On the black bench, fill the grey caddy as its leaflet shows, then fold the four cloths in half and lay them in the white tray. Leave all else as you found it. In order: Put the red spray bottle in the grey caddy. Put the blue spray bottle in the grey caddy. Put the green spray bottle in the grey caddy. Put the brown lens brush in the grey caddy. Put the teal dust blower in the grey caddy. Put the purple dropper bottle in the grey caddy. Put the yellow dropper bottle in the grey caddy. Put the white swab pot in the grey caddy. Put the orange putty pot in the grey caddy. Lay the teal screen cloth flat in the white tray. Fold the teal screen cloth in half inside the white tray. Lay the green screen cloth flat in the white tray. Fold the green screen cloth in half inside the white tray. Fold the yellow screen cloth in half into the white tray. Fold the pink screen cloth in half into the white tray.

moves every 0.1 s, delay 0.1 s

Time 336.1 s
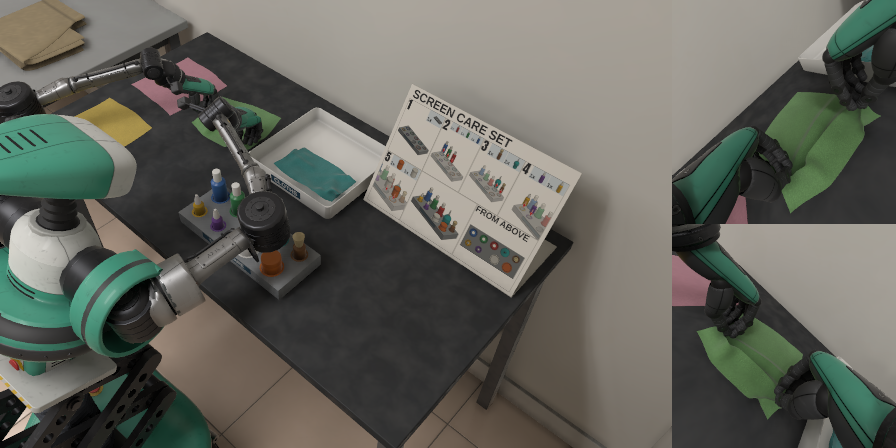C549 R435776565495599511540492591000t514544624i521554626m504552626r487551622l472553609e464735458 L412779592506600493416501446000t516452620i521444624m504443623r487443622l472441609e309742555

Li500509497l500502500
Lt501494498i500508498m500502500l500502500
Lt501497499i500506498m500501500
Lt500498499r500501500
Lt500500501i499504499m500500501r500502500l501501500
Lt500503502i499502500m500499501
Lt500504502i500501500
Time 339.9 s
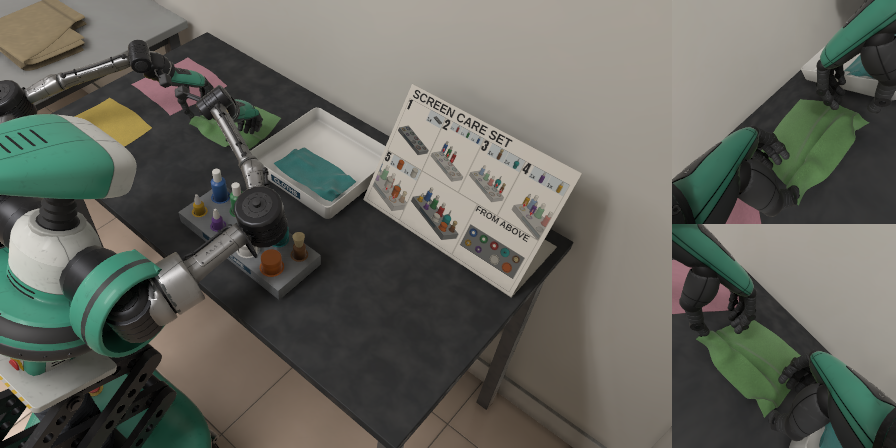C549 R434770564493600507539497592039t515520624i521574625m504574625r487575622l472576609e463733459 L409771588508599494416504445038t515479624i521426625m504426625r487426622l472424609e304740554

R498506500500491500500t500504500i500498500m500499500 L497506500500493501500t500498500i500504500m500503500
R499506499500491500500t500501500r500499500 L497506500500494501500t500498500i500501500m500501500
R499506499500491501500t500503500m500499500 L498505500500496501500t500500501i500501500m500501500
R499506500500492501500t500499500 L499505500t500498500i500501500
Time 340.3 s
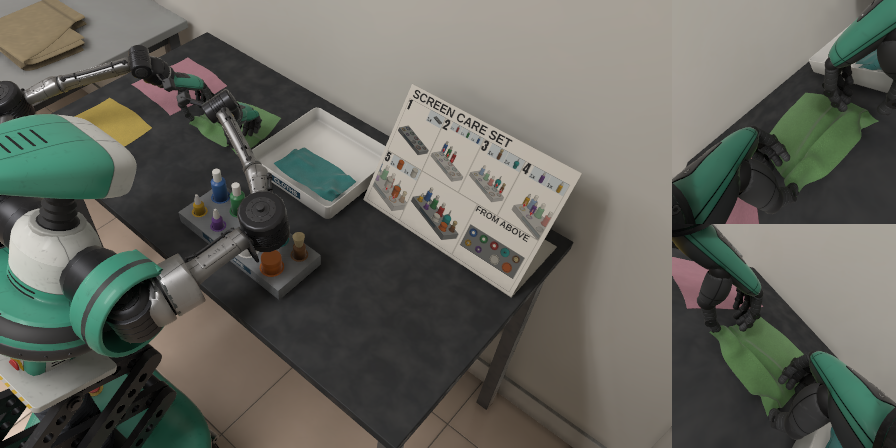C549 R434772564492599506529497596036t515522624i521573625m504573625r487574622l472576609e464736458 L407774589508600494422502438032t515476624i521429625m504429625r487430622l472428609e303740554

R499506500 L500505500t500496499i500502500m500501500
R499506499 L500506500t500500499m500502500
R500505499 L499505499t500502500
R500505500e500498500 L499505499
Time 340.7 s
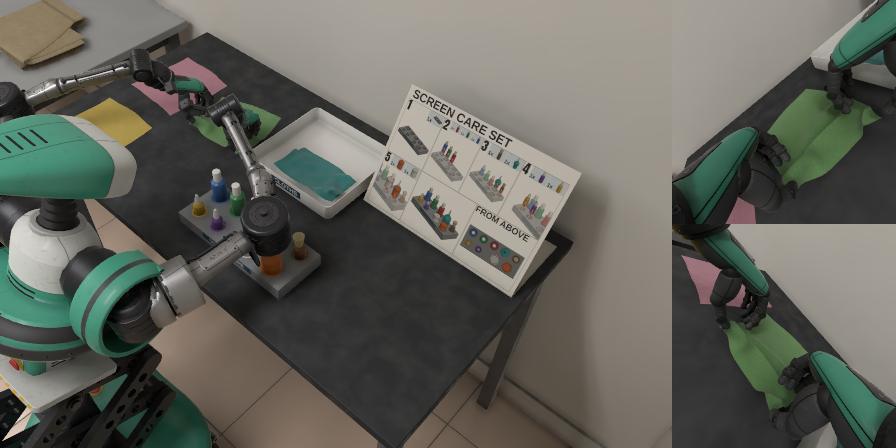C549 R433775564490599505520497598035t515522624i521572625m504572625r487573622l472576609e465738457 L407776589507600495423502436028t515473624i521431625m504429625r487430622l472428609e303741554

R500505500 L500505500
R500505500 L500505500
R500506500 L500503500
R500505500 L500502500e500498500
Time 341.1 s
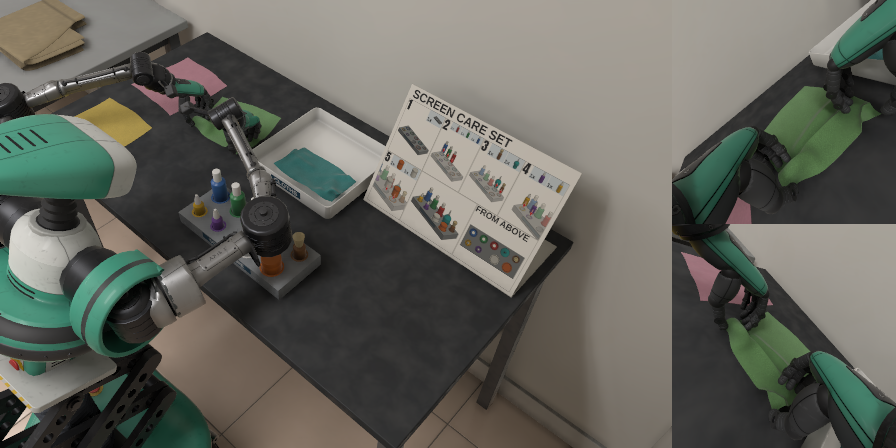C549 R433778564490599505520497598036t515521624i521572625m504572625r487573622l472576609e465738457 L407779589507600494423502436030t515476624i521431625m504431625r487430622l472428609e303742554

R499503499 Le500497500
R500502499
R500502500
hold
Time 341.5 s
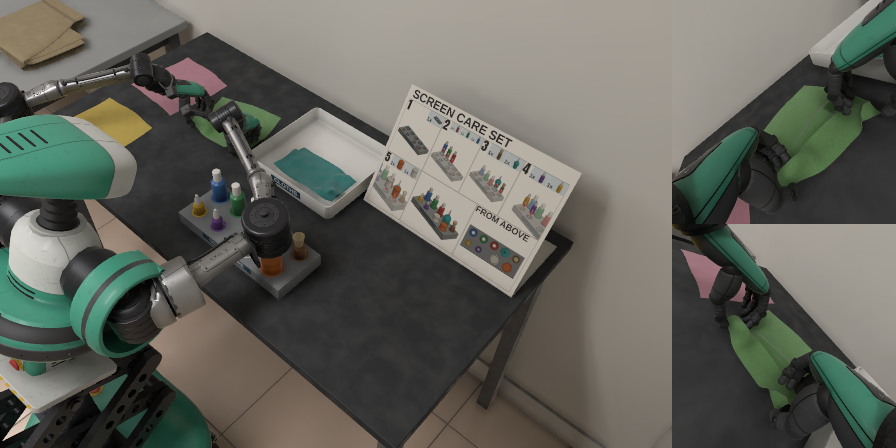C549 R433779563490599505520497598035t515522624i521572625m504573625r487573622l472576609e465739457 L407779589507600495423502436030t515476624i521431625m504431625r487430622l472428609e303741554

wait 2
Lm499500501
Rt500501500r500496500l500495500 Lt500498500r500504500l500505500
R500502501t500504500i500498500m500499500r500494500l500493500 L501501501t500496499i500502500m500501500r500505500l500506500
R500501502 Lr500505500
R501501503m500498500r500497500 L501501501t500497500
Rt500505500i500499500r500498500l501499500 L502500501t500498500
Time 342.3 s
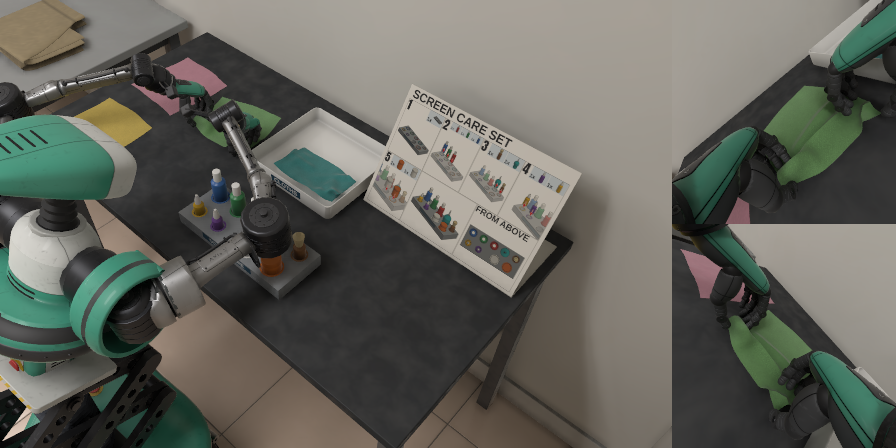C549 R433779564490599505520497598035t515522624i521571625m504572625r487568622l472569609e465739458 L407779589507600495423502436025t515473624i521432625m504432625r487435622l472433609e303741554

R500502502t500504499i500498500m500498500r500498500l501498500 L502500502i500501500r500501500l501501500
R500502503t500505499r500498500l500498500 Lt500498500i500502500m500501501r500502500l501502500
Ri500498500m500498500l500498500 L501500501m500501500
R500501503r500499500 L502500501l500502500
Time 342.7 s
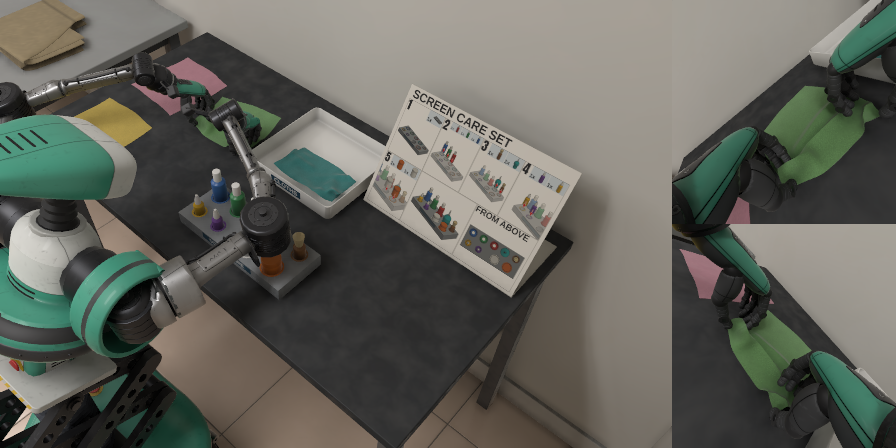C549 R433779565490599505520497598029t515524624i521569625m504569625r487565622l473567609e464739458 L408779589507600495423502436022t515471624i521434625m504433625r487437622l473435609e304741554

R501501503t500503500i500499500r500499500l500499500 L502500501t500498500i500502500m500501500r500502500
Rt500503500i500499500r500499500l500499500 L501500501
Ri500499500m500500501r500499500l500499500 Ll500501500
Rt500504500i500498500m500499500r500498500l500498500 Lt500498500i500501500m500501501r500501500l500502500
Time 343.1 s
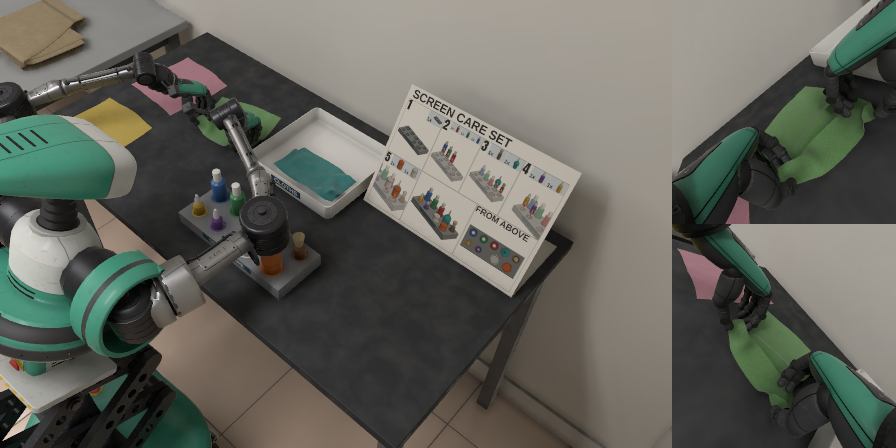C549 R434779566490599505520497598026t515526624i521567625m504567625r487564622l472566609e464739459 L408779590507600495423502436019t515469624i521436625m504435624r487439622l473436609e304741554

R500501501 Lr500501500
Rt500503500i500498500m500499500r500498500l500498500 L500500501i500501500m500501500
Ri500498500m500498500r500498500l500498500 Lt500498500i500502500m500502500r500502500l500502500
Rt500503499
Rt500504499i500498500m500498500r500498500l500498500 Lr500502500
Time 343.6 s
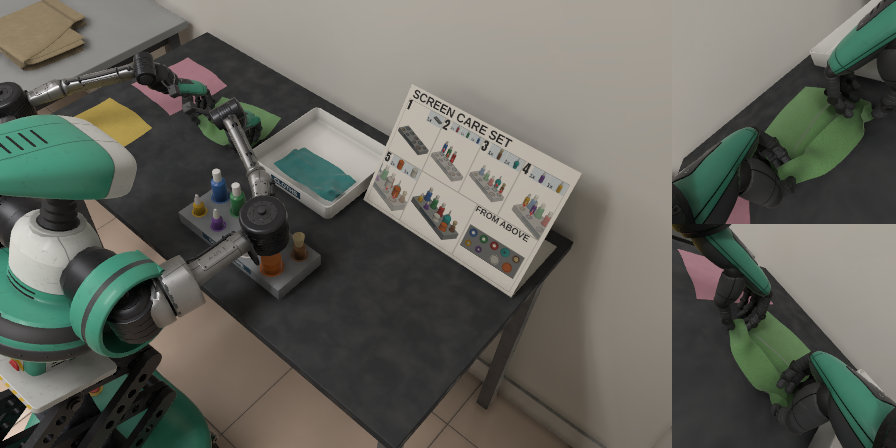C549 R434779566490599505520497598021t515529624i521564625m504565625r487561622l472563609e464739459 L408779590507600495423502436015t516467624i521438625m504437625r487441622l472439609e305741554

Lt500498500i500502500m500502500r500502500l500501500
R500501500 Ll500501500
Rm500499500r500499500 Lm500502500l500502500
Rt500501500i500499500 Li500501500m500502500r500501500
R500501500l500499500 L501501500t500499500i500501500m500503500r500502500l500502500
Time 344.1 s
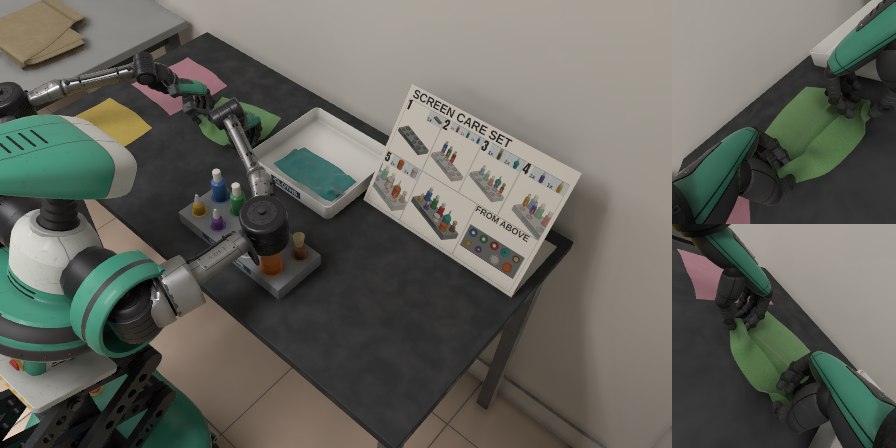C549 R434779566490599505520497598016t515533623i521563625m504564625r487559622l472561609e464739459 L408779590507600495423502436010t516464624i521440625m504438625r487443622l472442609e305741554

R500501501m500499500 Lt500498499i500502499
R500501502t500501500m500498500r500499500 L501501500
R500501502 L501501501i500501500l500501500
R500501502t500501500i500499500 L502501501
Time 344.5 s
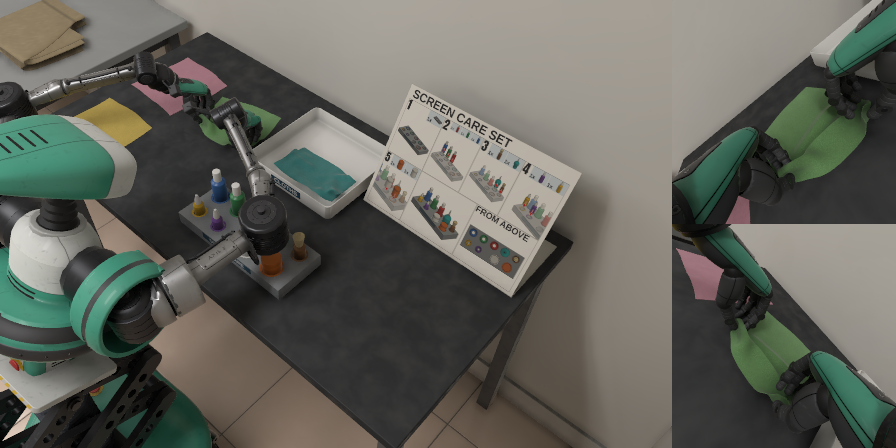C549 R434779566490599505520497598014t515533623i521562625m504562624r487558622l472560609e464739459 L409779590507600495423502436007t516462623i521442624m504440625r487445622l472443609e305741554

R500501502l500499500 L502501501
R501501503t500502500r500499500 L502500501
R501501503m500500501 L502500501
R500501503i500499500
